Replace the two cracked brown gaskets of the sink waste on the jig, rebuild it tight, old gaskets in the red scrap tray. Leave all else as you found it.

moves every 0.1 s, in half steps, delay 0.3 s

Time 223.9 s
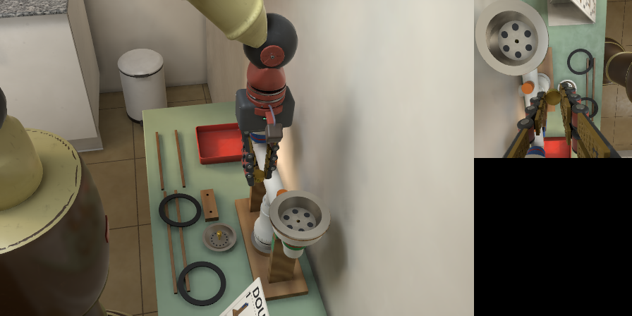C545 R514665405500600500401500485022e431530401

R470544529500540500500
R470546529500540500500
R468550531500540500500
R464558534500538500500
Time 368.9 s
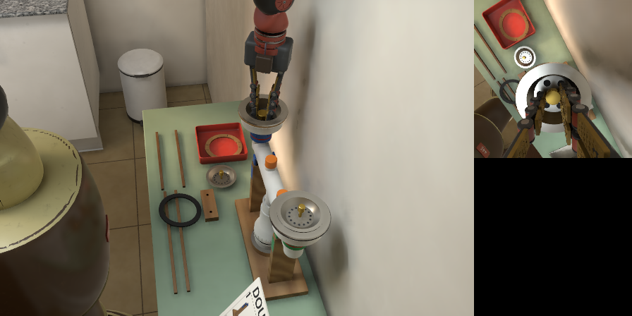C545 R519671459500600500598500482022e442538424

R498498498500386500500
R498498498500384500500
R498498498502384502500
R498498498502384502500
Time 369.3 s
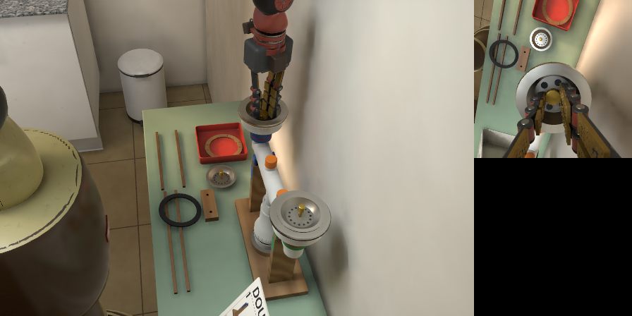C545 R519671459500600500580500560022e442538424

R498498498500386500500
R498498498500386500500
R498498498502384500500
R498498498502384500500
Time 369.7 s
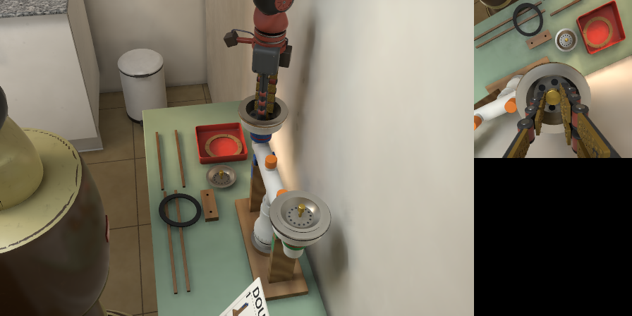C545 R519671459500600500511500599022e442538424

R498498498502384500500
R498498498502386502500
R498498498502386502500
R498498498502384502500
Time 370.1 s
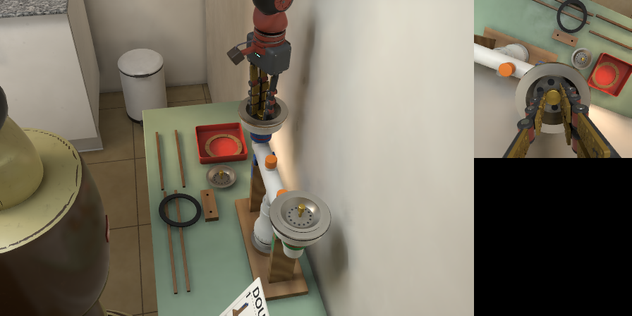C545 R519671459500600500435501576022e442538424

R498498498502384500500
R498498498500386500500
R498498498500386500500
R498498498500392502500
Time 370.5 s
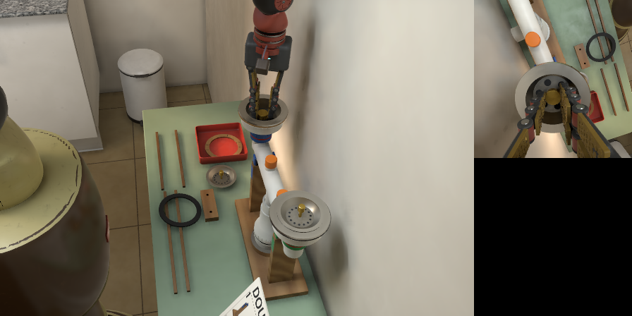C545 R519671459500600500400500505022e442538424

R498498498500430502500
R498498496500472500500
hold
R498498496500500500500
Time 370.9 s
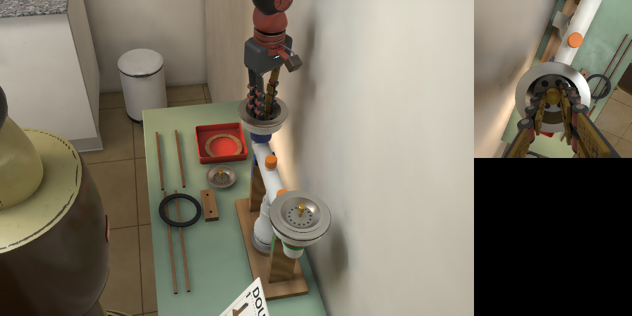C545 R519671459500600500427500432022e442538424

hold
R498498498500500500510
R498498498500500500509
hold
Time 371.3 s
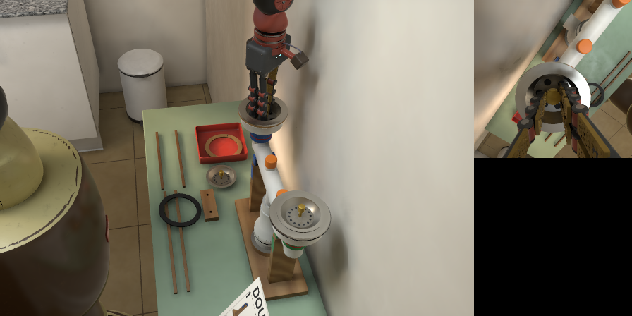C545 R519671459500600500436500423022e442538424

hold
hold
hold
R496496496500508500500
R496496496500546500500
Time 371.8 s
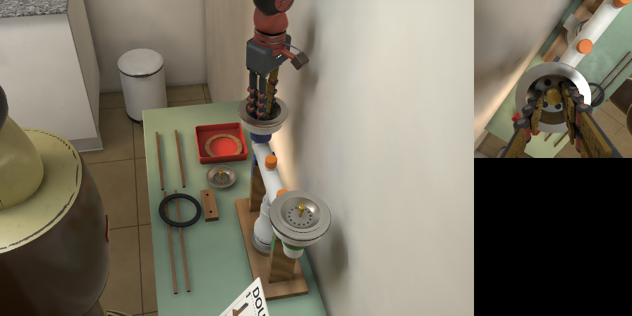C545 R519671459500600500436500423030e442538424

R498496496500588500500
R498496498500610498500
R498498498500614498500
R498496498500614500500
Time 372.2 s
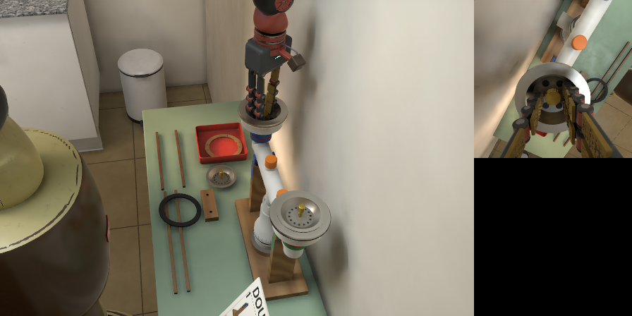C545 R519671459500600500422500438031e442538424

R498496498500616500500
R498496498498616500500
R496498496498616500500
R498496496500614500500
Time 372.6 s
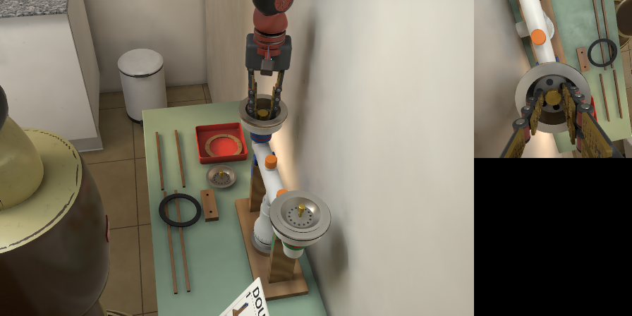C545 R519671459500600500400500504031e442538424

R498496498500614498500
R498496498500614498500
R496498498500616500500
R498496496500616500500
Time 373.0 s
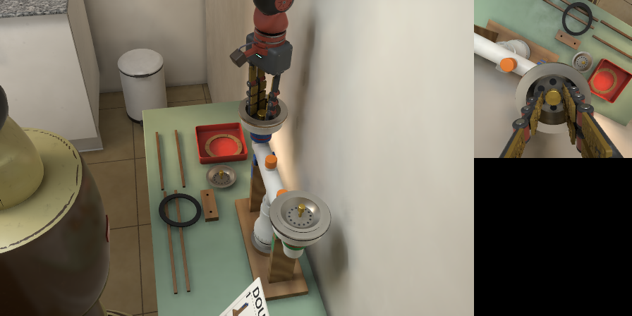C545 R519671459500600500442500582031e442538424

R498496496500614500500
R498496498500614500500
R496498498500616500500
R498496498500616498500
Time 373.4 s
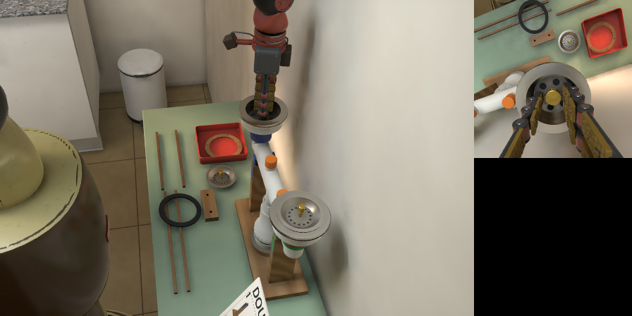C545 R519671459500600500521500598031e442538424

R498496498498614498500
R498496498498614500500
R498498498500616500500
R498498498500616498500
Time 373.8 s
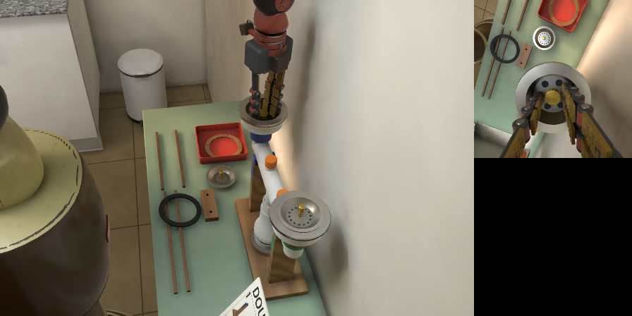C545 R519671459500600500586500552031e442538424

R498496496500608498500
R496496496500568500500
R496496498500528500500
hold
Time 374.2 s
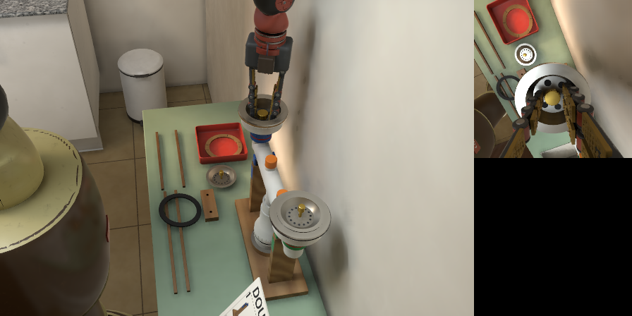C545 R519671459500600500596500473031e442538424

R498496498500500500483
hold
hold
hold
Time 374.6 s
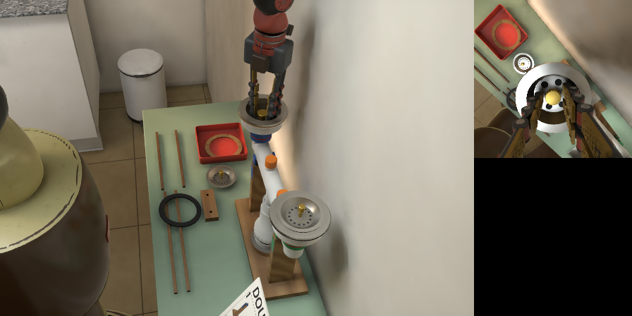C545 R519671459500600500588500453031e442538424

hold
hold
hold
hold
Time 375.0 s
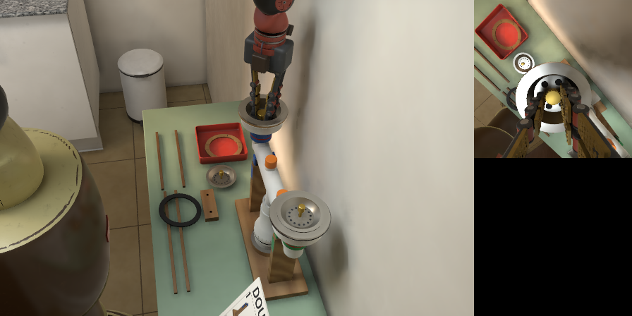C545 R519671459499600500589500454023e442538424

R498496498500492500500
R498496498500454500500
R498496498502412500500
R498496498502390500500
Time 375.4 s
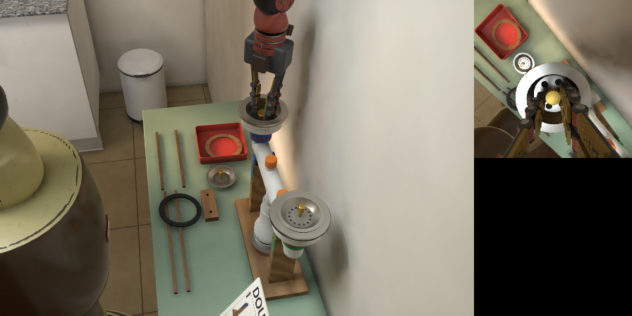C545 R519671459499600500589500454022e442538424

R498496498502386500500
R498496498502386500500
R498496498502384500500
R498496498502384502500
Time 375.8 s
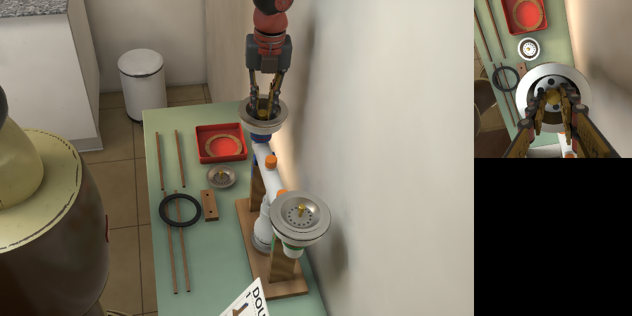C545 R519671459500600500599500513022e442538424

R498496498500384502500
R498496498500386500500
R498498498502386500500
R498498498502384502500
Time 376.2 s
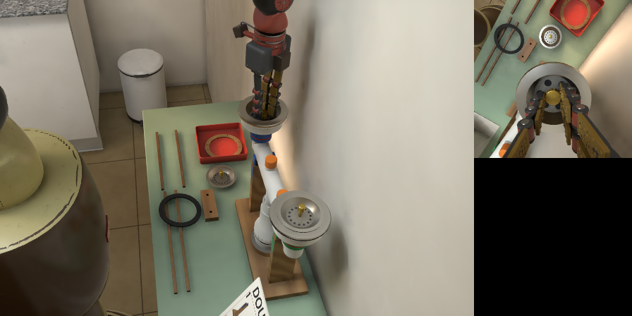C545 R519671459500600500558500581022e442538424

R498498498500384500500
R498498498500386500500
R498498498502386500500
R498498498502384502500
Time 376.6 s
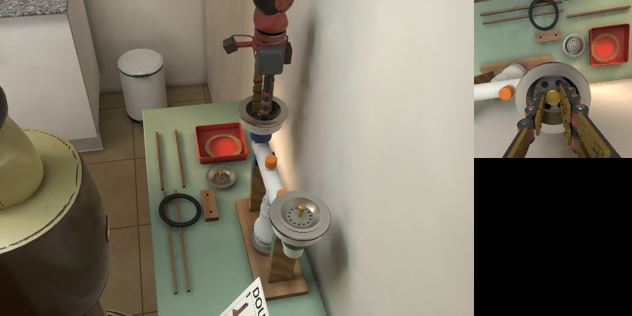C545 R519671459500600500480500598022e442538424

R498498498502384500500
R498498498502384500500
R498498498502386500500
R498498498500386502500
